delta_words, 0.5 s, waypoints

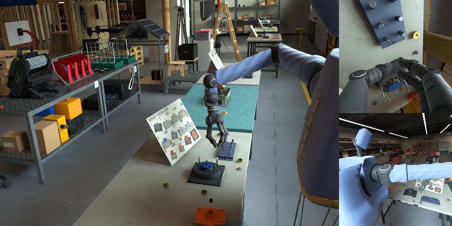R 237 762 1599, 9 89 -45, 74 -36 -56, 12, tips 0 -19 177, 15 17 178, -15 16 178. Base. Camera 871, -2 33 94, 100 5 0

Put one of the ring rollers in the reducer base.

R right 17 down 34 away 32 tipnear 6 ccw 9 tipleft 4 open 1t500500499i500500500m500500500 B500500500
